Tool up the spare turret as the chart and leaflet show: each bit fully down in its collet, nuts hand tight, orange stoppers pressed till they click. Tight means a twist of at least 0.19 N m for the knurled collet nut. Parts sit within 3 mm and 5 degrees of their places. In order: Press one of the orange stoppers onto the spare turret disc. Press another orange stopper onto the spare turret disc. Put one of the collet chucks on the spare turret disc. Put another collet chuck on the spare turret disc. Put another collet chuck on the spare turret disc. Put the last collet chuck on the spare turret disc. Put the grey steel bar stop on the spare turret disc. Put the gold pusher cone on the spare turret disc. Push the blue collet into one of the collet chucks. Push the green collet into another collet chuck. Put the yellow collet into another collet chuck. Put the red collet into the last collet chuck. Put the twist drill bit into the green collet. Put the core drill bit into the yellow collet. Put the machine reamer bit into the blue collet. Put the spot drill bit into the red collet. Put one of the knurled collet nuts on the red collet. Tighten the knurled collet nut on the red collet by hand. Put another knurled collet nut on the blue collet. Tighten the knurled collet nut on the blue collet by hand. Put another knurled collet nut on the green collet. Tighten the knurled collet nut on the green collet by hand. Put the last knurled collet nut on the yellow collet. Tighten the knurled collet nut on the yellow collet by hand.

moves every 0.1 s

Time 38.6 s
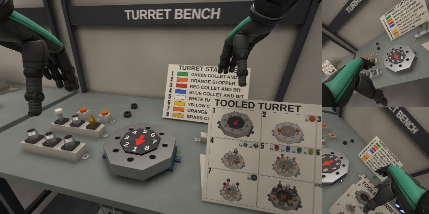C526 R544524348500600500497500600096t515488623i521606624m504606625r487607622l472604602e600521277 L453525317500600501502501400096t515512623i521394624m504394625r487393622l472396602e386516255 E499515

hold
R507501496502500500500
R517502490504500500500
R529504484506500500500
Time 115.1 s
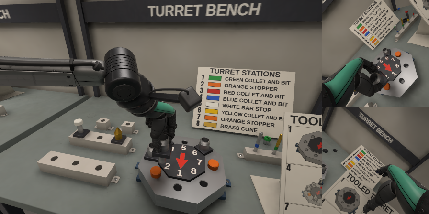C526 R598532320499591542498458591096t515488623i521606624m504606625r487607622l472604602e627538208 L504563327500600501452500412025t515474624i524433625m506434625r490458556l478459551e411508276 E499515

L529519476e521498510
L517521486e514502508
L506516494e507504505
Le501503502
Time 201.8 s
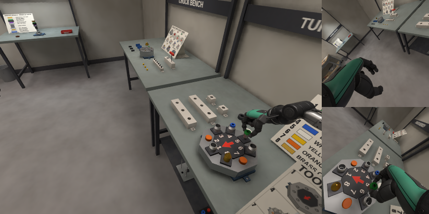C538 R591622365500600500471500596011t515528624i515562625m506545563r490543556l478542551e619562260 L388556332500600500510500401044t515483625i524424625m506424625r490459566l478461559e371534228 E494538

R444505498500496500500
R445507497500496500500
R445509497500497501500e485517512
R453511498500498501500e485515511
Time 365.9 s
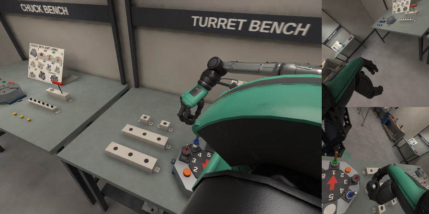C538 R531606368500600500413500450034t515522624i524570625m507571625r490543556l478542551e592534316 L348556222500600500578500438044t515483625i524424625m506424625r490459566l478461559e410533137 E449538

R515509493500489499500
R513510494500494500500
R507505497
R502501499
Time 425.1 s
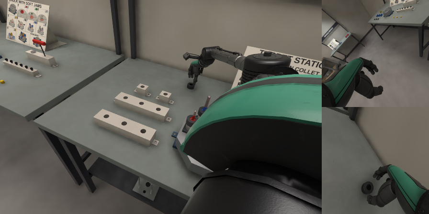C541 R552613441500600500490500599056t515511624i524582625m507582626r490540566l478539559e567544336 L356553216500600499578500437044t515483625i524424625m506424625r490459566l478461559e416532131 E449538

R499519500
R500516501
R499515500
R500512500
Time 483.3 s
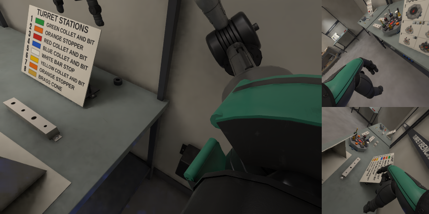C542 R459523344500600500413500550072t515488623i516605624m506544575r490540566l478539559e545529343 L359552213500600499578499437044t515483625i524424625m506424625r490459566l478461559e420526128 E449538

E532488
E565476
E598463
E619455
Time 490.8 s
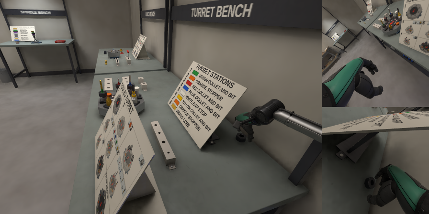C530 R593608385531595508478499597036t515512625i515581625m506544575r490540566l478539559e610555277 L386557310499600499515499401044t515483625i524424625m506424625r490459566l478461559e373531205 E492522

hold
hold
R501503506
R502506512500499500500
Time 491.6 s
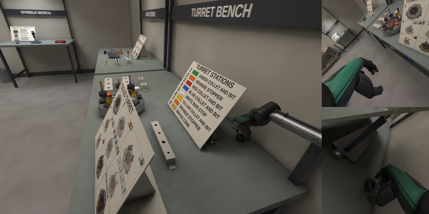C530 R594613390531595509476499597036t515512625i515581625m506544575r490540566l478539559e606557281 L386557310499600499515499401044t515483625i524424625m506424625r490459566l478461559e373531205 E492522

R501507501
hold
hold
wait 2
Rt500504500i500497500
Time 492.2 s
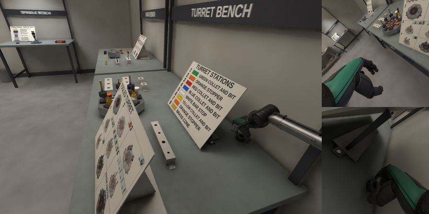C530 R594615390531595509476499597036t515512625i515581625m506544575r490540566l478539559e606558281 L386557310499600499515499401044t515483625i524424625m506424625r490459566l478461559e373531205 E492522

Rt500506500i500495500
Ri500495500
Rt500504500i500495500
Rt500504500i500495500
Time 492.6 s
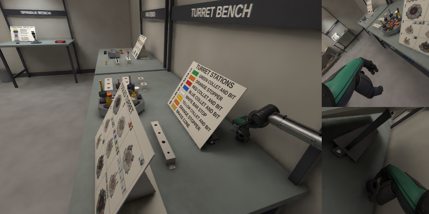C530 R594615390531595509476499597027t515518625i515576625m506544575r490540566l478539559e606558281 L386557310499600499515499401044t515483625i524424625m506424625r490459566l478461559e373531205 E492522

Rt500504500i500499500
Rt500504500i500501500
Rt500500499i500499500
Rt500507499i500491499m500500499r500500499l501500499
Rt501514497i502483497m500500497r500500497l501500497
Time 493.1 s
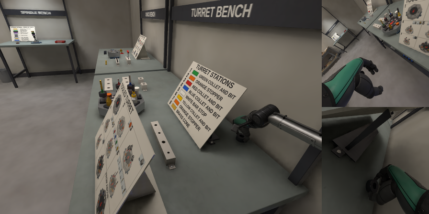C530 R594615390531595509476499597024t515521624i515575625m506544574r490540566l479539559e606558281 L386557310499600499515499401044t515483625i524424625m506424625r490459566l478461559e373531205 E492522

R499498500t501520495i502479495
R499491498i502481495m500500497r500500497
R498483495500501500500t501520495i502480495m500500497r500500497l500500498
R498479486501502500500m500500497r500500497l501500498
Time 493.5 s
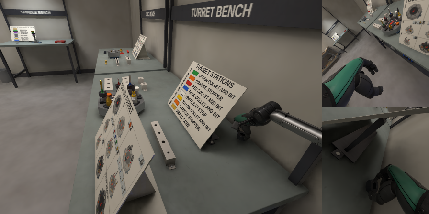C530 R593611388531595509477498597021t515522624i515573625m506544570r490540562l479539556e607557280 L386557310499600499515499401044t515483625i524424625m506424625r490459566l478461559e373531205 E492522

R498481478502502500500m500500497r500500497l501501498
R499484472503502501500m500500497r500500497l500501498
R500486471503501502500
R500489470503501502500m500500497r500501497l500500498
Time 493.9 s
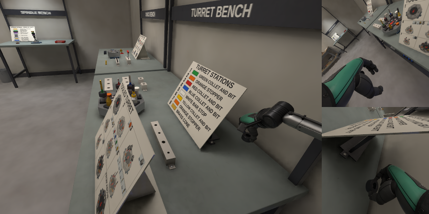C530 R593604377530595513479494598021t515522624i515573625m506544567r490540559l479540553e615553271 L386557310499600499515499401044t515483625i524424625m506424625r490459566l478461559e373531205 E492522

R500492469503501502500
R500495470502501502500m500500497l500501498
R500497474501500502500
R500498485500500502500m500501498r499501499
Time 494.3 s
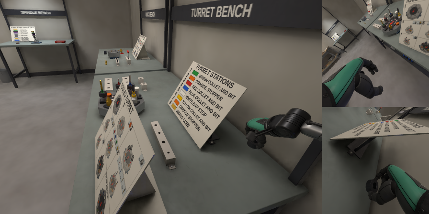C530 R593602366528595516480490597021t515522624i515573625m506544563r491541557l478541551e622548260 L386557310499600499515499401044t515483625i524424625m506424625r490459566l478461559e373531206 E492522

hold
hold
Rr500502499
hold
R500499499
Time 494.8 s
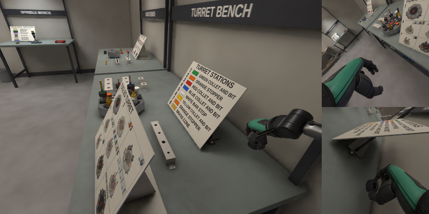C530 R593602366527595515480490598022t515522624i515573625m506545563r490543556l478541551e622547259 L386557310499600499515499401044t515483625i524424625m506424625r490459566l478461559e373531205 E492522

R494501502499499499500
R484504508497498498500
R476509513496498498500
R472513515496497497500e484512526
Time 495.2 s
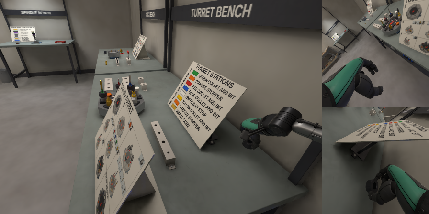C530 R587604369528595512478494597022t515522624i515573625m506545563r490543556l478541551e619551264 L386557310499600499515499401044t515483625i524424625m506424625r490459566l478461559e373531205 E492522

R476515512496497497500
R484514508
R493512503
R498506500500500500500
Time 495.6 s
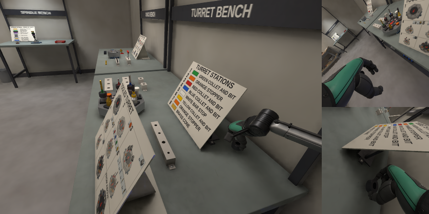C530 R581610372531595509476498597022t515522624i515573625m506545563r490543556l478541551e615554271 L386557310499600499515499401044t515483625i524424625m506424625r490459566l478461559e373531205 E492522

hold
R500499500
hold
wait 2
R500500500
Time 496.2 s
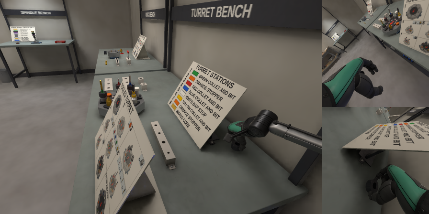C530 R580611372531595509476498597022t515522624i515573625m506545563r490543556l478541551e615554271 L386557310499600499515499401044t515483625i524424625m506424625r490459566l478461559e373531205 E492522

R500503500
R500505499
R500506499
R500505500
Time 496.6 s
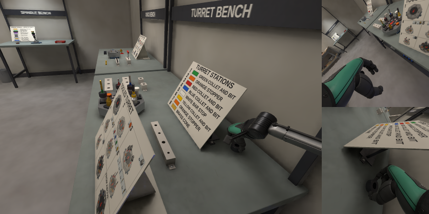C530 R580613372531595509476498597022t515522624i515573625m506545563r490543556l478541551e614555271 L386557310499600499515499401044t515483625i524424625m506424625r490459566l478461559e373531205 E492522

R500505500
R499505500
R499504499
R500503500
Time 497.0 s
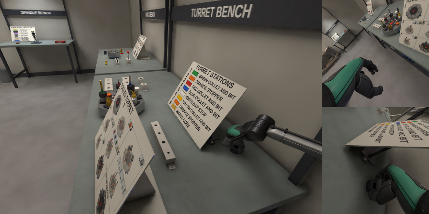C530 R580615372531595509476498597022t515522624i515573625m506545563r490543556l478541551e614556272 L386557310499600499515499401044t515483625i524424625m506424625r490459566l478461559e373531205 E492522

hold
hold
R500499500
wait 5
R500500500t500511498i501489498
Rt500501500i500499500
Rt500499500i500501500
Rt500499500i500501500
Rt500498500i500502500
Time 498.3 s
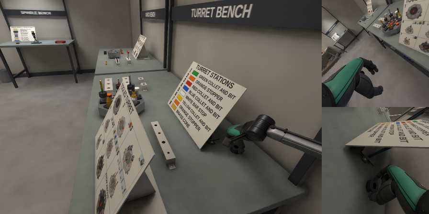C530 R580615372531595509476498597024t515521624i515575625m506545563r490543556l478541551e614556272 L386557310499600499515499401044t515483625i524424625m506424625r490459566l478461559e373531206 E492522

Rt500498500i500502500
Rt500491500i500508500m500499504r500499502l500499502
Rt500492500i500506500m500498507r500498506l500498505
Rt500494500m500498508r500498504l500499504
Rm500500506r500497504
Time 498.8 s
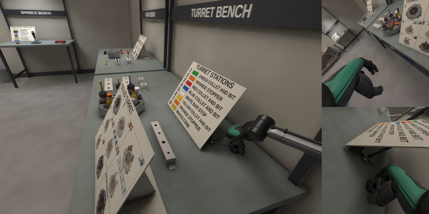C530 R580615372531595509476498597035t515512624i515582625m506543569r490541560l478540555e614556272 L386557310499600499515499401044t515483625i524424625m506424625r490459566l478461559e373531205 E492522

R500494500m500501505r500498504l500500502
R500483500
R500475500
R500477499m500500501r500500502l501500502
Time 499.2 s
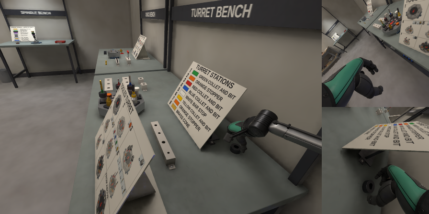C530 R580610372531595509475498597036t515512624i515582625m506544574r490539564l478540557e615554271 L386557310499600499515499401044t515483625i524424625m506424625r490459566l478461559e373531205 E492522

R500483499
Rr500501501
R500498500r500501501l500500501
hold
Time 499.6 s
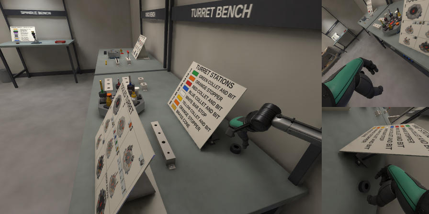C530 R580605372531595509476498597036t515512624i515582625m506544574r490540566l479540559e615553271 L386557310499600499515499401044t515483625i524424625m506424625r490459566l478461559e373531205 E492522

hold
Ri500501500
Rt500495501i502507501m500500510
Rt500487501i505514501m499510531
Rt500480500i506517500m499538547
Rt500482498i506516498m500554540
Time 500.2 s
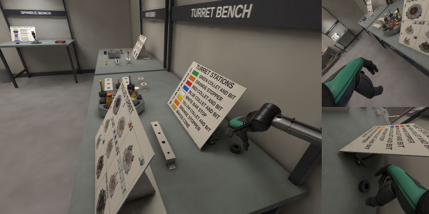C530 R580605372531595509476498597060t515500625i519595627m505553606r490540566l478540559e615553271 L386557310499600499515499401044t515483625i524424625m506424625r490459566l478461559e373531205 E492522

Rt500488498i505511498m501546521
Rm501529503
Rm501514499
hold
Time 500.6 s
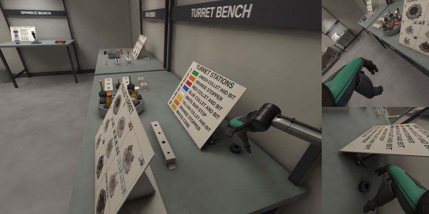C530 R580605372531595509475498597096t515488623i524605625m506603626r490540566l478540559e615553271 L386557310499600499515499401044t515483625i524424625m506424625r490459566l478461559e373531205 E492522

Rm500504500
hold
hold
R501496500499499504500t500509502i500495501m500495500
R502494501497499509500t500515502i500489501m500489500
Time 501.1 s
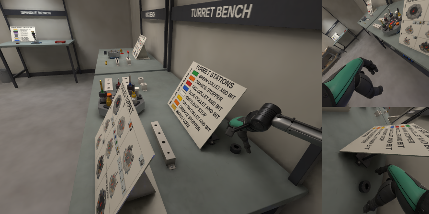C530 R580605372530595509475498597096t515488623i524604625m506606626r490540566l478540559e615553271 L386557310499600499515499401044t515483625i524424625m506424625r490459566l478461559e373531205 E492522

R503494501496498512500t500515501i500489500m500489500
R503498501496498514500t500511500m500489500
R503501501496498514500t500508499i500493499m500488500
R503504501496498512500t500504500i500490500m500488500
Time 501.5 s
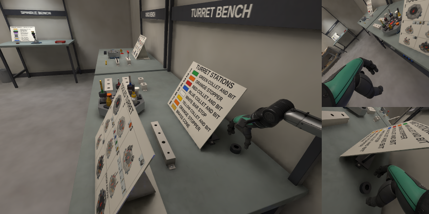C530 R580604373510599504472499596070t515506625i524591625m506591626r490540566l478540559e616552270 L386557310499600499515499401044t515483625i524424625m506424625r490459566l478461559e373531205 E492522

R502504500497499509500t500505500i500495500m500495500
R501504500498499507500t500504500i500495500m500496500
Ri500500499m500499500
Rt500509499i500496500m500495499r500500498l501500499
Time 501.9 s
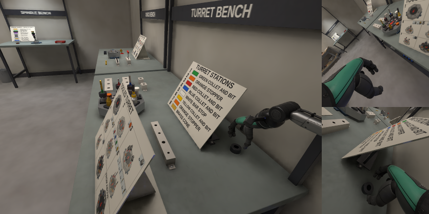C530 R581606373501600501471500596058t515511624i524584625m506584626r490540566l478540559e616553270 L386557310499600499515499401044t515483625i524424625m506424625r490459566l478461559e373531205 E492522

R500500500t500501500i500499500m500498500r499500500l501499500
Rt500499500m500499500r500500501
Rr500500501
hold
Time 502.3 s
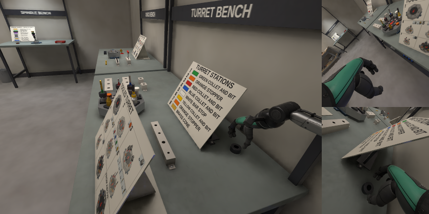C530 R581606373500600501471500596054t515512624i524582625m506581625r490540566l479539559e616553270 L386557310499600499515499401044t515483625i524424625m506424625r490459566l478461559e373531205 E492522

hold
R500508500
R501517500500500501500
R501520500
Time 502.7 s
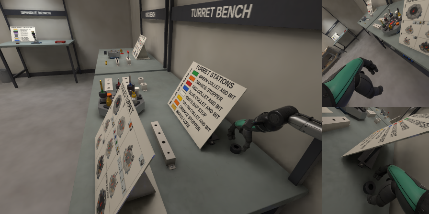C530 R581610373500600500471500596055t515512624i524582625m506581625r490540566l479539559e616554270 L386557310499600499515499401044t515483625i524424625m506424625r490459566l478461559e373531205 E492522

R500516501
R500514500
R500512500
R500507500
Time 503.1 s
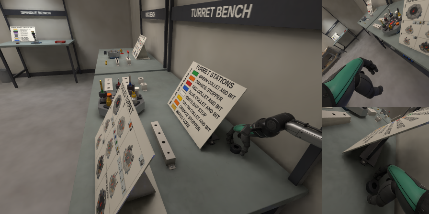C530 R581615373499600501471499596055t515512624i524582625m506581625r490540566l479539559e615556270 L386557310499600499515499401044t515483625i524424625m506424625r490459566l478461559e373531205 E492522

R500503499
hold
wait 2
Rt500505500i500495500m500495500
hold
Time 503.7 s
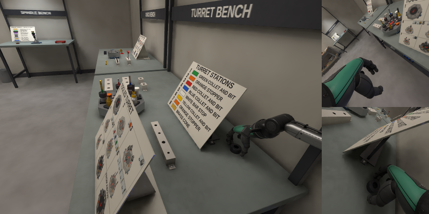C530 R581616373499600501471499596054t515512624i524581625m506581625r490540566l479539559e615556270 L386557310499600499515499401044t515483625i524424625m506424625r490459566l478461559e373531205 E492522

Rt500505500i500495500m500495500
Rt500504500i500495500m500495500
Rt500504500i500495500m500495500
Rt500504500i500495500m500495500
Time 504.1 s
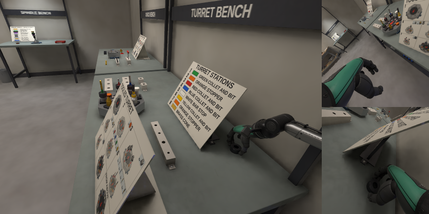C530 R581616373499600501471499596041t515518624i524574625m506574625r490540566l479539559e615556270 L386557310499600499515499401044t515483625i524424625m506424625r490459566l478461559e373531205 E492522

Rt500504500i500495500m500495500
Rt500501500i500495500m500498500
R500500500t500506499i500498499m500497499r500500499
Rt501514498i499495499m500495498r500500497l500501498
Rt502520495i499493498m500492497l500500497
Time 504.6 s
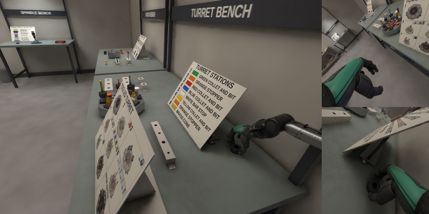C530 R581616373500600501471499596036t515520624i524571625m506571625r490540565l479539559e615556270 L386557310499600499515499401044t515483625i524424625m506424625r490459566l478461559e373531205 E492522

Rr500500497
R499493498t501519495i499490498m500490497r500500497l501500498
R498480493500499500500t501518496r500500497l501501498
R496467484500498500500r500500497l501501498
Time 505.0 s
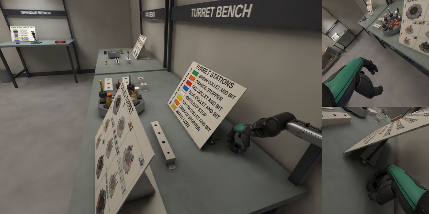C530 R581615372500600500471499596035t516522624i524572625m506571625r490540562l479539556e616555269 L386557310499600499515499401044t515483625i524424625m506424625r490459566l478461559e373531205 E492522

R492460472500498500500r500500497l500500498
R490459464500494500500l500500498
R490460460499487500500r500501497l500500498
R489461459499484500500
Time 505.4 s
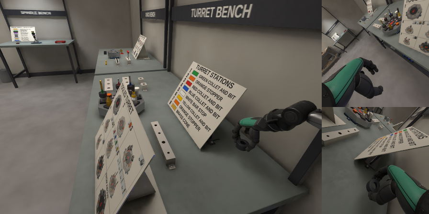C530 R578599360500600501464499593035t516521624i524571625m506570625r490540559l479540553e623546259 L386557310499600499515499401044t515483625i524424625m506424625r490459566l478461559e373531206 E492522

R489461458499485500500
R489460458499487501500r499501499l500501499
R489460457499488501500
R488460457499489501500
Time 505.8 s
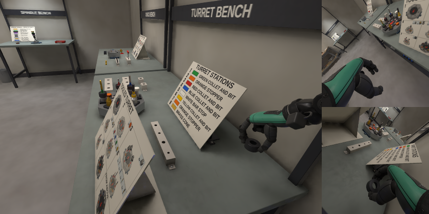C530 R573581340500600501445499583034t516521624i524571625m506570625r490541557l479541552e627536247 L386557310499600499515499401044t515483625i524424625m506424625r490459566l478461559e373531205 E492522

R488460457499489500500r500502499l500501499e504485472
R488461457499487500500
R488463457499484500500
R488466456499484501500
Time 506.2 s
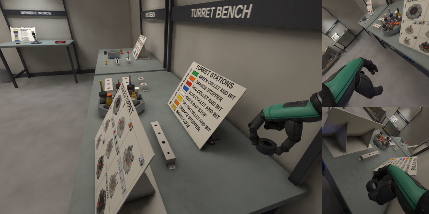C529 R568566322501600501430500572034t516521624i524571625m506570625r490543556l478542551e628531235 L386557310499600499515499401044t515483625i524424625m506424625r490459566l478461559e373531206 E492522

R489470457499487501500
R490481462499491500500
R492498472499493500500
R496506484
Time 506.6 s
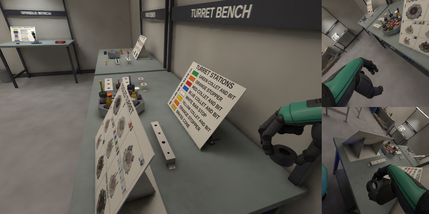C529 R564559307501600501421500561034t516521624i524571625m506570625r490543556l478542551e627528225 L386557310499600499515499401044t515483625i524424625m506424625r490459566l478461559e373531206 E492522

R499505494
hold
hold
hold
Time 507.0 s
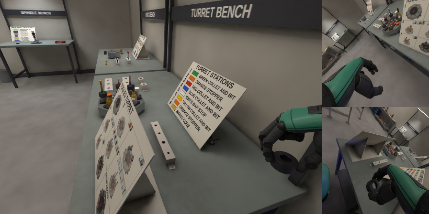C530 R563560305500600500420500560034t516521624i524571625m506570625r490543556l478542551e627527223 L386557310499600499515499401044t515483625i524424625m506424625r490459566l478461559e373531205 E492522

R500497499 L500497499
R500491499e500491499 L500491499e500493499
R500484499e500481498 L500483499e500486499
R500477499e501476499 L500476499501500500500e500484500
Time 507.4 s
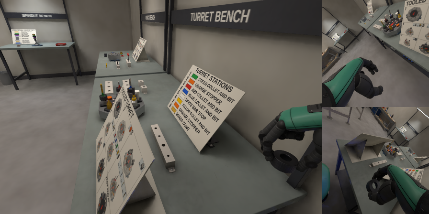C529 R563559306500600500420500560034t516521624i524571625m506570625r490543556l478542551e627527224 L386556311499600499515500401044t515483625i524424625m506424625r490459566l478461559e373531206 E492522

R500474499e502478500 L500474499e499487503
R500477500501500500500e502479500 L500477500e499487503
R500479500e502478500 L500481500e499486503
R500478500e501476500 L500478501e500484503
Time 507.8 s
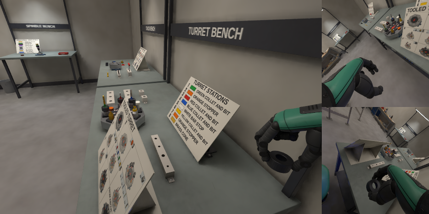C527 R562559311500600501420500560034t516521624i524571625m506570625r490543556l478542551e627529228 L385556315499600500515500401044t515483625i524424625m506424625r490459566l478461559e372537212 E492522

R500477500e501475501 L500477500e500484504
R500479500e501478501 L500480500e500485503
R500481500e501480501 L500482500e500487503
R500482501e501480501 L500483500e500487502
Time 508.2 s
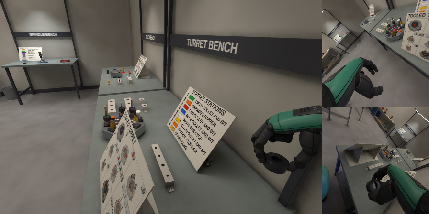C525 R562560314500600501420500560034t516521624i524571625m506570625r490543556l478542551e627529232 L384557318499600500515500401044t515483625i524424625m506424625r490459566l478461559e372540216 E492522

R500481501e501479501 L500482500e500487503
R500480500e501477501 L500480501e501485504
R500482500e501475500 L500483501e501482502
R500489500499500500500e500479500 L500490500499500500500e501485500
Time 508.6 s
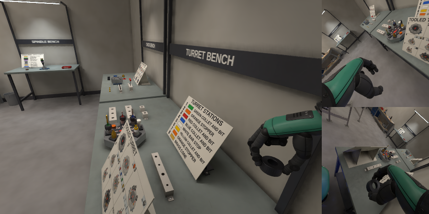C524 R561563317500600500420500560034t516521624i524571625m506570625r490543556l478542551e627530235 L384560321500600500516500401044t515483625i524424625m506424625r490459566l478461559e372545220 E492522

Re500489500 L500497500
hold
hold
hold
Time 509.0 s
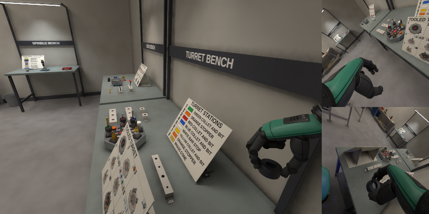C523 R561565317500600500420500560034t516521624i524571625m506570625r490543556l478542551e627529235 L384562321500600499516499401044t515483625i524424625m506424625r490459566l478461559e372544220 E492522

hold
hold
B499504500
B499509500
